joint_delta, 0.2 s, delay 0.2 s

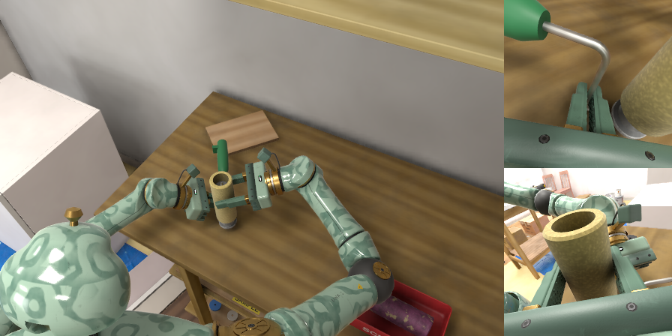R joints 65 55 -46 90 -60 81 -101, 553 -188 924, -1 98 -19, 100 1 1, 52. L joints 80 -2 -70 60 -101 48 -53, 610 -199 808, 12 -86 -50, -99 -14 0, 5. Torso joints 173. Base. Camera -103 -260 1778, 65 -1 -76, -8 -99 -6

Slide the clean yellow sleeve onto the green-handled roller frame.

R480487489477491502466490 L499498497498496497498495 B500500500
